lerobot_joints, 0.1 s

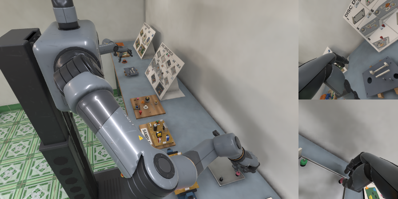R joints 30 63 -60 89 21 -39 71, 627 -349 57, 7 -2 -100, 98 -16 7, 15, tips 17 31 124, 25 63 125, 6 62 125, -13 40 67. L joints -35 42 34 95 47 -31 -13, 314 752 134, 15 36 -92, -92 -30 -27, 96, tips 17 13 122, 29 -106 123, 6 -107 125, -18 -107 121. Torso joints 770. Base. Camera 151 -638 714, 21 78 -60, 97 -26 0
{"right_j1.pos": 30.0, "right_j2.pos": 62.6, "right_j3.pos": -60.3, "right_j4.pos": 88.5, "right_j5.pos": 21.5, "right_j6.pos": -38.6, "right_j7.pos": 71.5, "right_grip.pos": 16, "right_thumb_x.pos": 16.5, "right_thumb_y.pos": 31.1, "right_thumb_z.pos": 123.8, "right_index_x.pos": 24.9, "right_index_y.pos": 62.8, "right_index_z.pos": 124.7, "right_middle_x.pos": 5.6, "right_middle_y.pos": 62.5, "right_middle_z.pos": 124.7, "right_ring_x.pos": -13.1, "right_ring_y.pos": 40.4, "right_ring_z.pos": 66.7, "left_j1.pos": -34.7, "left_j2.pos": 42.4, "left_j3.pos": 33.8, "left_j4.pos": 94.8, "left_j5.pos": 47.4, "left_j6.pos": -31.5, "left_j7.pos": -12.8, "left_grip.pos": 100, "left_thumb_x.pos": 16.9, "left_thumb_y.pos": 12.8, "left_thumb_z.pos": 121.9, "left_index_x.pos": 29.1, "left_index_y.pos": -106.0, "left_index_z.pos": 123.5, "left_middle_x.pos": 5.6, "left_middle_y.pos": -107.0, "left_middle_z.pos": 124.6, "left_ring_x.pos": -18.0, "left_ring_y.pos": -107.0, "left_ring_z.pos": 121.0, "t1.pos": 769.7, "forward.pos": 0.0, "left.pos": 0.0, "turn_left.pos": 0.0}

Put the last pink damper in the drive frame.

{"right_j1.pos": 28.9, "right_j2.pos": 65.3, "right_j3.pos": -59.2, "right_j4.pos": 92.5, "right_j5.pos": 20.8, "right_j6.pos": -37.3, "right_j7.pos": 71.3, "right_grip.pos": 18, "right_thumb_x.pos": 16.5, "right_thumb_y.pos": 29.1, "right_thumb_z.pos": 123.8, "right_index_x.pos": 24.9, "right_index_y.pos": 64.8, "right_index_z.pos": 124.7, "right_middle_x.pos": 5.6, "right_middle_y.pos": 64.5, "right_middle_z.pos": 124.7, "right_ring_x.pos": -13.2, "right_ring_y.pos": 40.7, "right_ring_z.pos": 66.2, "left_j1.pos": -34.8, "left_j2.pos": 42.3, "left_j3.pos": 33.9, "left_j4.pos": 94.9, "left_j5.pos": 47.5, "left_j6.pos": -31.4, "left_j7.pos": -12.9, "left_grip.pos": 100, "left_thumb_x.pos": 16.8, "left_thumb_y.pos": 12.7, "left_thumb_z.pos": 121.9, "left_index_x.pos": 29.1, "left_index_y.pos": -105.9, "left_index_z.pos": 123.5, "left_middle_x.pos": 5.6, "left_middle_y.pos": -106.9, "left_middle_z.pos": 124.6, "left_ring_x.pos": -18.0, "left_ring_y.pos": -107.0, "left_ring_z.pos": 121.0, "t1.pos": 769.8, "forward.pos": 0.0, "left.pos": 0.0, "turn_left.pos": 0.0}
